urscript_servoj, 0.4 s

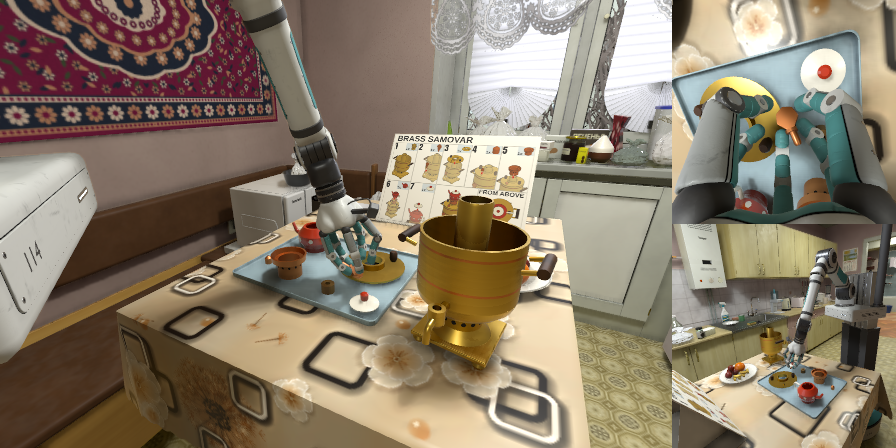R joints -30 50 100 -37 28 -79, 579 216 818, 23 -19 -95, -75 59 -30, 36, tips 0 -33 146, 31 -10 146, 16 17 152, -15 16 151, -31 -10 146. Torso joints 730. Base. Camera 249 -301 1135, 45 82 -35, 87 -49 -3
servoj([-0.5215, 0.8787, 1.7502, -0.6509, 0.4890, -1.3723])
rq_move(197)
set_thumb([0.000, -0.033, 0.146])
set_index([0.031, -0.010, 0.146])
set_middle([0.016, 0.017, 0.152])
set_ring([-0.015, 0.016, 0.151])
set_little([-0.031, -0.010, 0.146])
set_torso([0.730])
set_base([0.000, 0.000, 0.0000])

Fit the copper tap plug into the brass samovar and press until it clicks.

servoj([-0.5629, 0.9203, 1.5778, -0.3959, 0.6072, -1.5758])
rq_move(221)
set_middle([0.008, 0.014, 0.149])
set_ring([-0.007, 0.015, 0.150])
set_little([-0.032, -0.010, 0.146])
